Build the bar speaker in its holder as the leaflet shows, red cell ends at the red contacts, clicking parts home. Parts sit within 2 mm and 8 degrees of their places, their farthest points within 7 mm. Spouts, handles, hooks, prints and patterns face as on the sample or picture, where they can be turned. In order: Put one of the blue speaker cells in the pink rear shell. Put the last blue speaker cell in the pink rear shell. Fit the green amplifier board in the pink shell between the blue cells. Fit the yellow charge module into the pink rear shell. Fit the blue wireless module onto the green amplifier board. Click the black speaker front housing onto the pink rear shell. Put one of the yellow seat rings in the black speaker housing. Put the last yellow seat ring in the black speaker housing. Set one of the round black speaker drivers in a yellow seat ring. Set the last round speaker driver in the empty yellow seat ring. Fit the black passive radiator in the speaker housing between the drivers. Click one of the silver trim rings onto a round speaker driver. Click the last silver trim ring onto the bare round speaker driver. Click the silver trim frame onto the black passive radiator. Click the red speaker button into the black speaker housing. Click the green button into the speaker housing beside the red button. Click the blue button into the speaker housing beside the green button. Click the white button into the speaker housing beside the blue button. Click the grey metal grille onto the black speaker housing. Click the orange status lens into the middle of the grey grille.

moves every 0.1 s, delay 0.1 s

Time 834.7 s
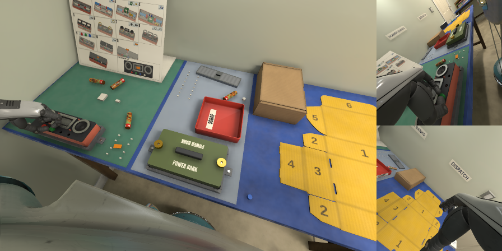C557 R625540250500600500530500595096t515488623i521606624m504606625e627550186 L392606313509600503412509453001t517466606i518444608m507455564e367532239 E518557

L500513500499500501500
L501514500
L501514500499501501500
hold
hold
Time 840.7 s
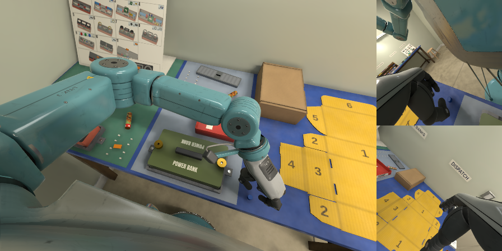C557 R625540250500600500530500595096t515488623i521606624m504606625e627550186 L542609267503600491432509572009t517470606i517435608m506457574e459561316 E518557

L500513497
L500513498
L500513499
L500511500
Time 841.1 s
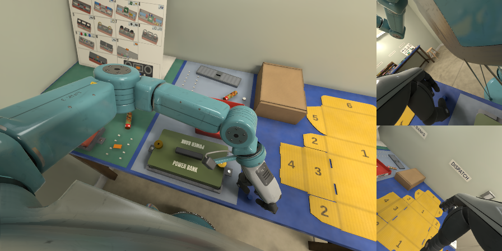C557 R625540250500600500530500595096t515488623i521606624m504606625e627550186 L542615266503600491432509572009t517470606i517435608m506457574e459565315 E518557

L500508500
L500504500
hold
hold
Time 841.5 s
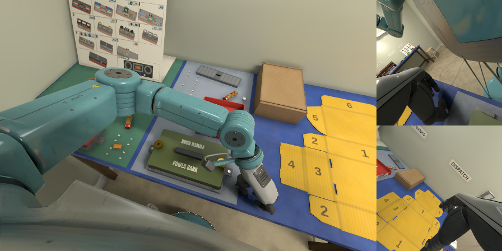C557 R625540250500600500530500595096t515488623i521606624m504606625e627550186 L542617266503600491432509572009t517470606i517435608m506457574e459567314 E518557

Lt500498500i500503500
Lt500496500i501505500
Li501506500
Lt500497500i501506500
Lt500498500i500506500
Lt500498500i500506500
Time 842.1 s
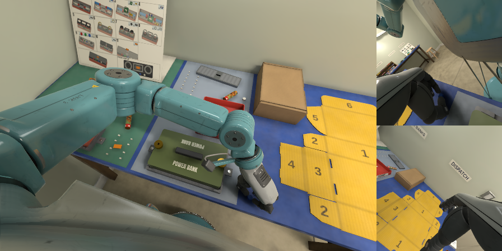C557 R625540250500600500530500595096t515488623i521606624m504606625e627550186 L542617266503600491432509572003t517467607i518441608m506457574e459567314 E518557

Lt500499500i500503500
L500501500t501500499i501503498
Lt501498498i501503497m500500498
Lt501497498i501505497m500500497
